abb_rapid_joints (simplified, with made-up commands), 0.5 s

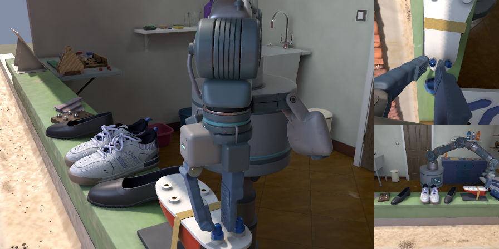R joints -29 59 59 0 62 -25, 660 349 159, -1 0 -100, -81 58 0, 19. Torso joints 327. Base. Camera 1060 598 470, -74 -59 -33, -62 79 -1
MoveAbsJ [-29.0,58.6,59.3,-0.1,62.4,-25.2], v10, fine, tool0;
g_MoveTo 19.1;
Set_torso [326.9];
Set_base [0.0,0.0,0.0];

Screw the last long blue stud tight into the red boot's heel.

MoveAbsJ [-28.2,57.7,61.2,0.0,61.3,-94.7], v30, fine, tool0;
Set_base [0.3,0.1,0.0];
